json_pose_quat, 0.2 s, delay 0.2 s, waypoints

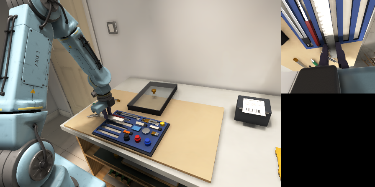R 444 102 65, 0 1 -100, -100 -3 0, 18. Base. Camera 16 -402 499, 72 50 -48, 51 -85 -12
{"arm": {"position": [0.444, 0.102, 0.065], "rotation": [0.002, -0.718, 0.696, 0.005], "gripper": 0.018}, "base": [0.000, 0.000, 0.000]}

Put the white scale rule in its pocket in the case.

{"arm": {"position": [0.457, 0.068, 0.053], "rotation": [0.000, -0.715, 0.699, 0.001], "gripper": 0.000}}
